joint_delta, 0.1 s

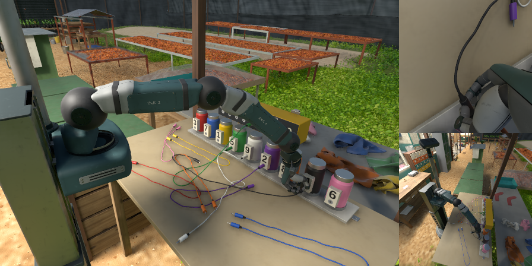R joints 18 81 49 31 -132, 737 -258 905, 48 -62 -62, -11 66 -74, 0, tips 16 35 105, 18 57 108, 5 41 64. Torso joints 820. Base. Camera 5 -672 1540, 46 76 -46, 85 -52 0

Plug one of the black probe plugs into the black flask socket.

R497520456524500500t505522487i505479485m500500500 B500500500
